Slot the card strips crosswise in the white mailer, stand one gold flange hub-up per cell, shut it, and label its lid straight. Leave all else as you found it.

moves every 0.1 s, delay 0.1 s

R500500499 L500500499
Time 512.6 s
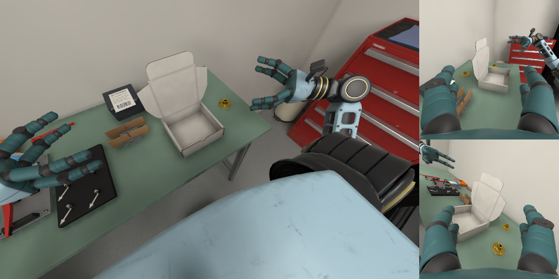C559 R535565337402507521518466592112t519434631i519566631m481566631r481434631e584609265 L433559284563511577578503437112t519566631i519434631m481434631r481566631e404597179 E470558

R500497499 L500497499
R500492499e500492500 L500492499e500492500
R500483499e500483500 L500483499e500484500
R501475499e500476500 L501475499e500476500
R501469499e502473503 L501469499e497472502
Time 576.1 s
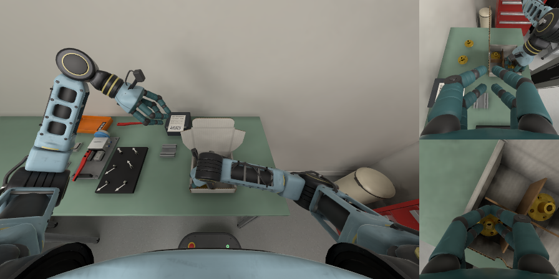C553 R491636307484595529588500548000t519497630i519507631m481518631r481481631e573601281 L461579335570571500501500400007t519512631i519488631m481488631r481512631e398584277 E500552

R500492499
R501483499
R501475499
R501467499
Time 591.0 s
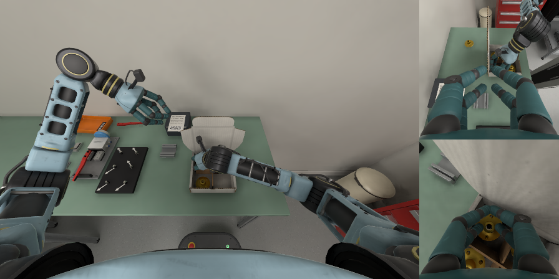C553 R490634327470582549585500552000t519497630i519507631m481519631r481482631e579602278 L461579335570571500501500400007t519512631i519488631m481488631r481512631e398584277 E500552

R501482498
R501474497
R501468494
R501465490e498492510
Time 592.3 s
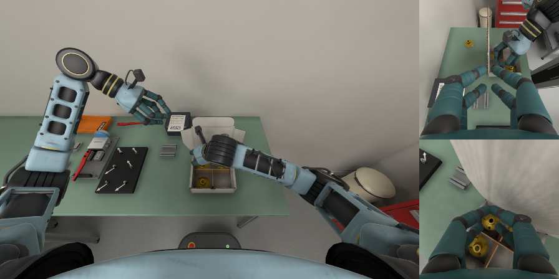C553 R492618323470583547585501553000t519496630i519507630m481518631r481482631e580598281 L461579335571571500501500400007t519512631i519488631m481488631r481512631e399584277 E500552

R552507480481487495500
R563505481480485496500t500490501e552482481
R569501486484485498500t500495500
R570495497490487503500i500502500
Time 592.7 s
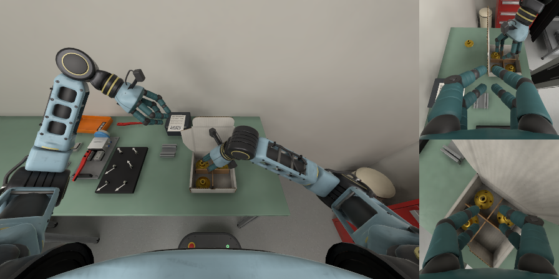C553 R512621316468592521575511566036t518474631i519526631m481527631r481473631e597593275 L461579335571571500501500400007t519512631i519488631m481488631r481512631e398584277 E500552

R569490507496490506500
R566485519501495508500
R562484530504499508500
R555486541503502505500
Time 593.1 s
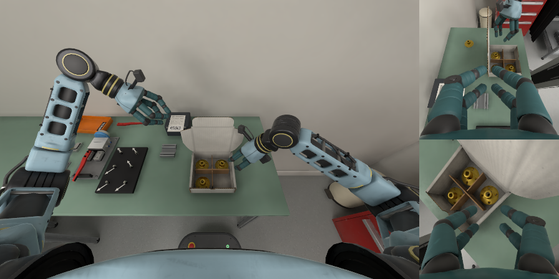C553 R533617320460590516568517571038t518473631i519527631m481527631r481473631e614583262 L461579335571571500501500400007t519512631i519488631m481488631r481512631e398584277 E500552

R547491550500504500500
R534499558496506494500
R521507563493507489500
R503515564493508486500
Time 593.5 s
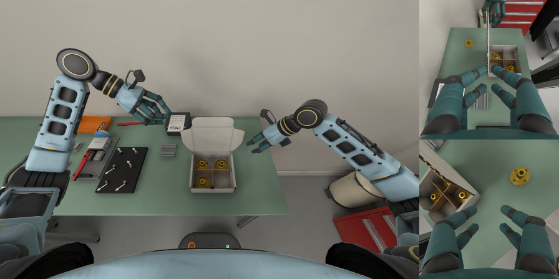C553 R548615338461590517571518568038t518473631i519527631m481527631r481473631e610582270 L461579335570571500501500400007t519512631i519488631m481488631r481512631e398584278 E500552

R488519563496508485500
R474520558502507487500
R466518552508506489500
R467514540510505493500
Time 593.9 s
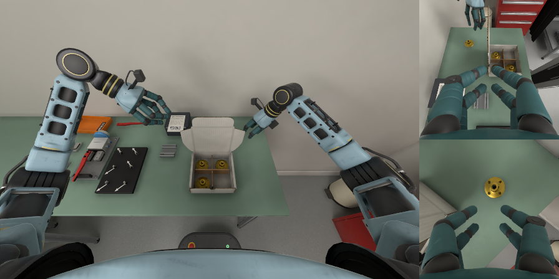C553 R545622360476596515579511561038t518473631i519527631m481527631r481473631e592583286 L461579334570571500501500400007t519512631i519488631m481488631r481512631e398584277 E500552

R474509528510504495500
R484505515
hold
R498500501
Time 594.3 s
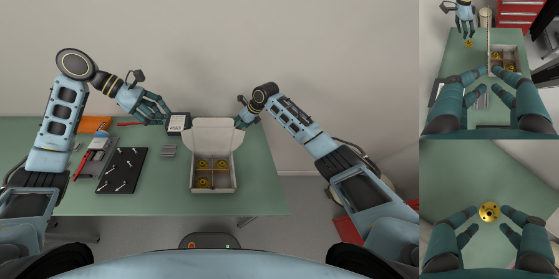C553 R537625370482595524581501558038t518473631i519527631m481527631r481473631e585583290 L461579334570571500501500400007t519512631i519488631m481488631r481512631e398584277 E500552

hold
hold
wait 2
R499499499
hold
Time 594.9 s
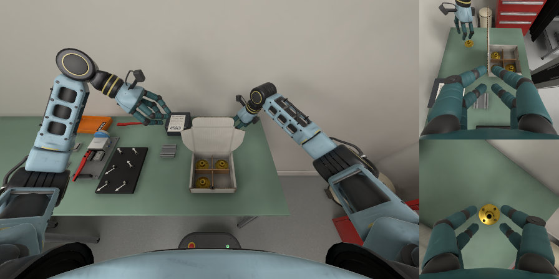C553 R536625370482595525581500558038t518473631i519527631m481527631r481473631e585583290 L461579334570571500501500400007t519512631i519488631m481488631r481512631e398584277 E500552

hold
hold
R500503500i500499500
R499508501t500506499i500490498m500491498r500509498
R498516502t500503500i500497500m500497500r500503500
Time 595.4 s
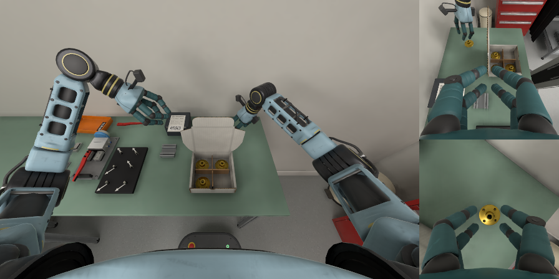C553 R536626370482595525581500558038t518473631i519527631m481527631r481473631e584583291 L461579334570571500501500400007t519512631i519488631m481488631r481512631e398584277 E500552

R498521502t500508498i500488497m500488497r500512497
R498524502501500500500t500499501i500502501m500502501r500498501e495504500
R498524502
R499519501i500506501
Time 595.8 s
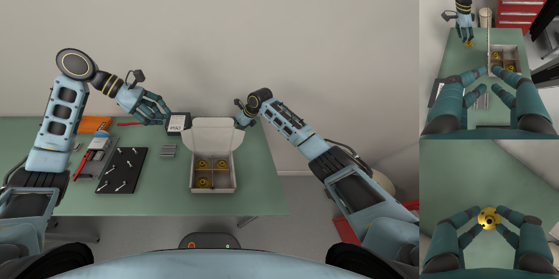C553 R535633371482595525581500558026t518478630i519520630m481520630r481480630e582585290 L461579334570571500501500400007t519512631i519488631m481488631r481512631e398584277 E500552

R499513500
hold
hold
R501500499
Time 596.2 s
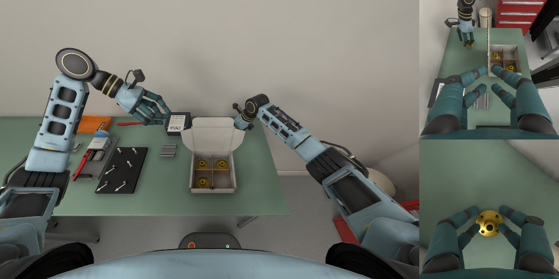C553 R535638372482595525581500558033t518475631i519525631m481524631r481476631e582585290 L461579334570571500501500400007t519512631i519488631m481488631r481512631e398584277 E500552

hold
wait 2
Rt500506500i500495500m500495500r500505500
R500499499500499500500
R500499499500500500500t500506500i500495500m500495500r500505500
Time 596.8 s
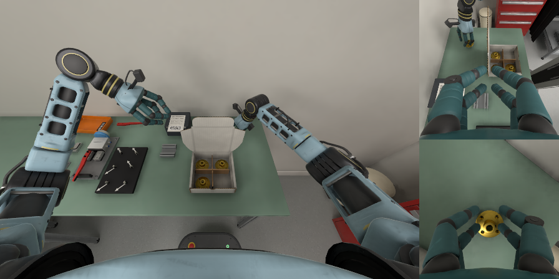C553 R535638372482595525581500558026t518479631i519522631m481521631r481478631e582586290 L461579334570571500501500400007t519512631i519488631m481488631r481512631e398584277 E500552

Rt500506500i500495500m500495500r500505500
Rt500506500i500495500m500495500r500505500
Rt500506500i500495500m500500499r500505500
Rt500506500i500495500m500501500r500501500
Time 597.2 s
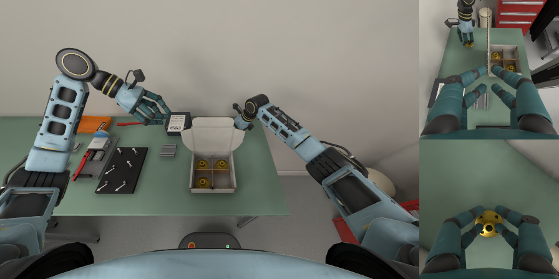C553 R535638372482595525581500558014t518486631i519516631m481519632r481482632e581585290 L461579334570571500501500400007t519512631i519488631m481488631r481512631e398584277 E500552

Rt500506499i500495500r500500499
Rt500506500i500495500
R501500499500499500500t500506500i500495500
R501499499500500500500i500495500
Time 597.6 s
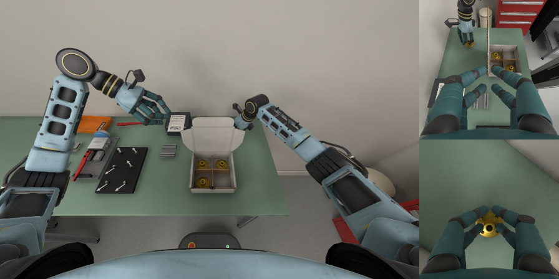C553 R535638372482595525581500558001t518494631i519511631m481520631r481482631e581585290 L461579334570571500501500400007t519512631i519488631m481488631r481512631e398584277 E500552

Ri500495500
Ri500495500r500499500
Rt500504498i500496498m500495498r500504499
Rt500511494i500485492m500483494r500516494
Rt500520489i500473483m500471486r500528487
R500495498t501524484i500466475m500464479r500535479
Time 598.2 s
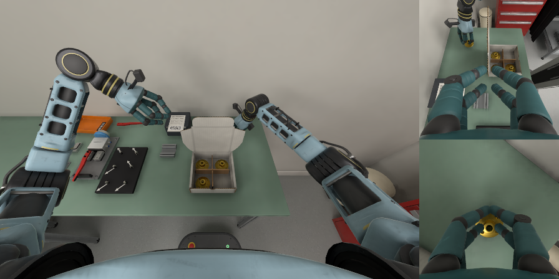C553 R535638372482595525581500558000t518497631i519507631m481517630r481484630e581585290 L461579334570571500501500400007t519512631i519488631m481488631r481512631e398584277 E500552

R500489498
R501476498
R502465497
R502465497
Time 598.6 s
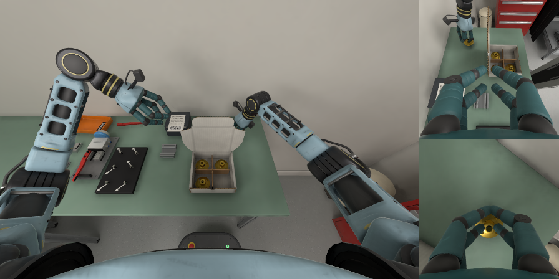C553 R535631372482595526581500558000t519498630i519507631m481516630r481484630e583584291 L461579334570571500500500400007t519512631i519488631m481488631r481512631e398584277 E500552

R501472497
R501483498
R501492498
hold
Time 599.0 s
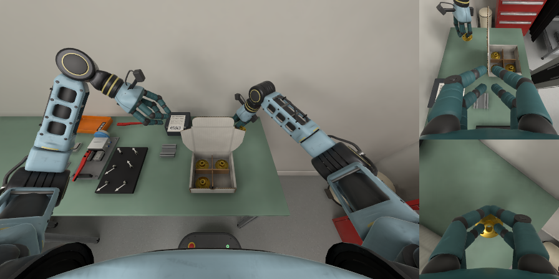C553 R535624371482595525581500558000t519498630i519507631m481516630r481484630e584582291 L461579334570571500501500400007t519512631i519488631m481488631r481512631e398584277 E500552

hold
hold
R506498492501499501500
R512497484502498502500
R522495469504496503500
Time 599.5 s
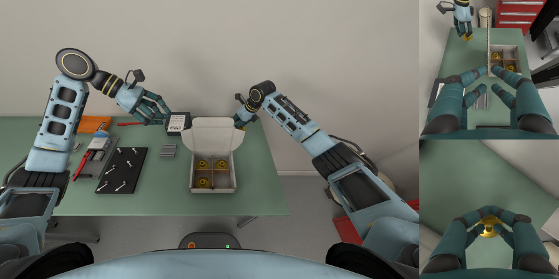C553 R537624369481595526581500559000t519498630i519507631m481516630r481484630e587583289 L461579334571571500500500400007t519512631i519488631m481488631r481512631e398584277 E500552

R530493456506495503500
R532491446506497502500e555500454
R530489440505500500500
R522487437502504499500
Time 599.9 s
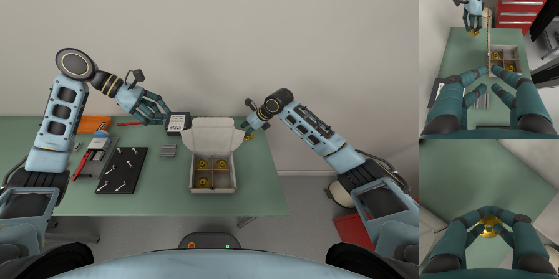C553 R546621356478592532579498561000t519498630i519507631m481516630r481484630e605583275 L461579334571571500500500400007t519512631i519488631m481488631r481512631e398584277 E500552

R511486436498506499500
R494487439494507500500
R477490443491507500500
R462495449491504500500
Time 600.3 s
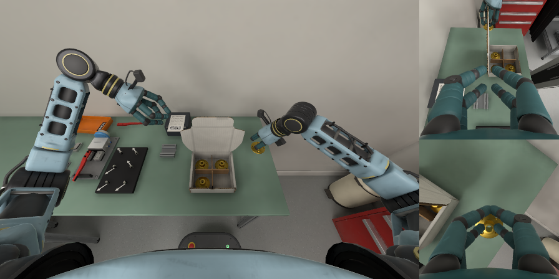C553 R548617334480593533583498556000t519498630i519507631m481516630r481484630e614580265 L461579335570571500500500400007t519512631i519488631m481488631r481512631e398584277 E500552

R452500455492502500500
R446503461495499500500
R443506464497498500500e467522525
R442507467499497499500
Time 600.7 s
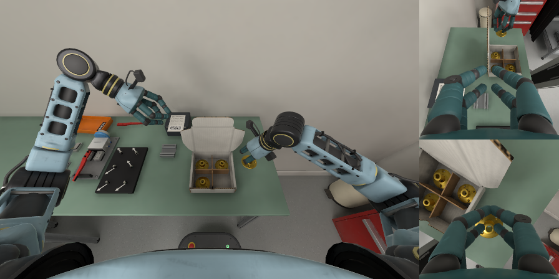C553 R532617319481595526584502554000t519498630i519507631m481516630r481484630e606587271 L461579335570571500500500400007t519512631i519488631m481488631r481512631e398584277 E500552

R444508471500496499500
R454506477501497499500
R467504483501497499500
R482502490
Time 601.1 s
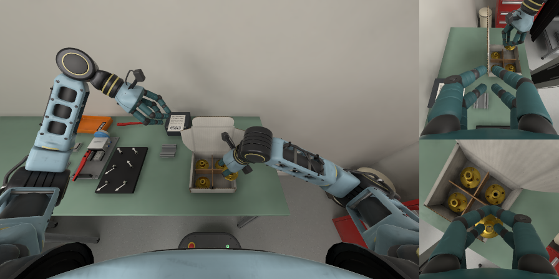C553 R514620310482595525582500557000t519498630i519507631m481516630r481484630e593593278 L461579335570571500501500400007t519512631i519488631m481488631r481512631e398584277 E500552

hold
R499500498
hold
hold
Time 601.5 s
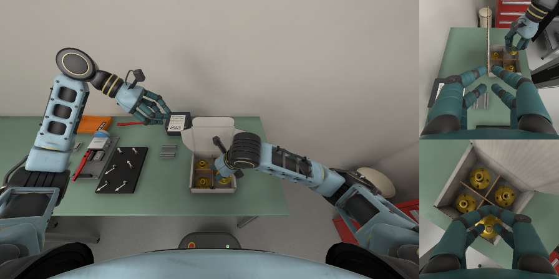C553 R511620308482595525582500558000t519498630i519507631m481516630r481484630e591594279 L461579335570571500501500400007t519512631i519488631m481488631r481512631e398584277 E500552

R501504500
R501511500
R501520500
R500527499
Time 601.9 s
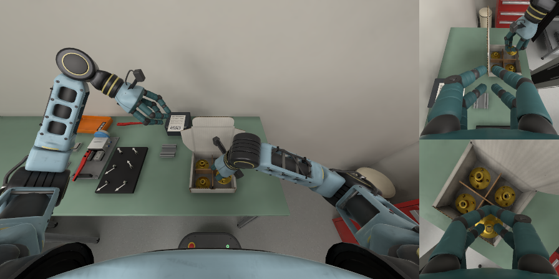C553 R511623308482595525582500558000t519498630i519507631m481516630r481484630e591595278 L461579335570571500501500400007t519512631i519488631m481488631r481512631e398584277 E500552

R499529497
R498526496500500501500
R498519495
R499513496
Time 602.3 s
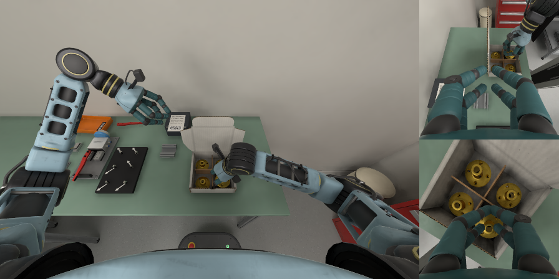C553 R510633308482595525582500558000t519498630i519507631m481516630r481484630e592598274 L461579335570571500501500400007t519512631i519488631m481488631r481512631e398584277 E500552

R500507497
hold
hold
hold
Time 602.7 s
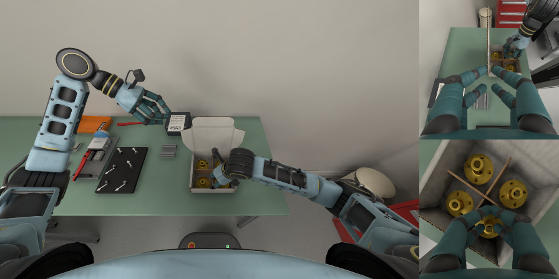C553 R510635307481595525582501558000t519498630i519507631m481516630r481484630e592598273 L461579335570571500501500400007t519512631i519488631m481488631r481512631e398584277 E500552

Rt500521487m500485493r500516493
Rm500506500r500494500
Rm500508500r500492500
Rm500507499r500493499
Rm500503500r500497500
Rm500498500r500502500
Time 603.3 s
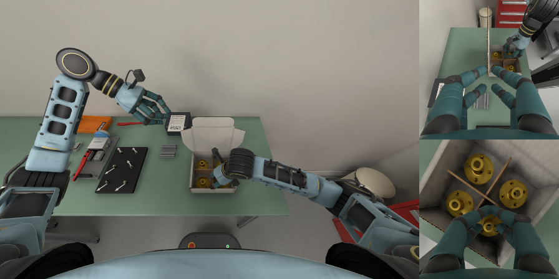C553 R510635307481595525582501558000t519498630i519507631m481522630r481478630e592598273 L461579335570571500501500400007t519512631i519488631m481488631r481512631e398584277 E500552

Rm500494502r500504501
Rm500495501
Rm500497501
hold
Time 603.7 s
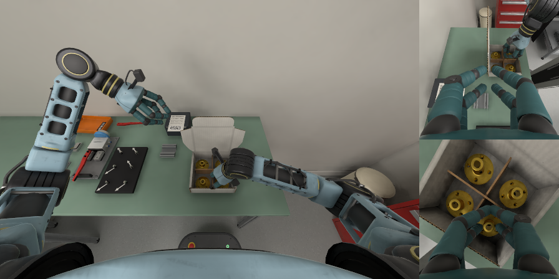C553 R510635307481595525582501558000t519498630i519507631m481518631r481481631e592598273 L461579335570571500501500400007t519512631i519488631m481488631r481512631e398584277 E500552

hold
R500496499
R500492499e500495505
R500483499
R501475499
